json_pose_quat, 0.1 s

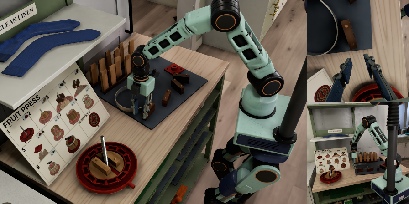R 501 120 89, 2 5 -100, -96 27 -1, 36. Base. Camera 155 1094 1108, 21 -70 -68, -96 -28 0
{"arm": {"position": [0.501, 0.120, 0.089], "rotation": [0.026, -0.604, 0.797, 0.013], "gripper": 0.036}, "base": [0.000, 0.000, 0.000]}

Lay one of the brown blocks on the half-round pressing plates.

{"arm": {"position": [0.496, 0.085, 0.086], "rotation": [0.001, -0.614, 0.789, 0.000]}}
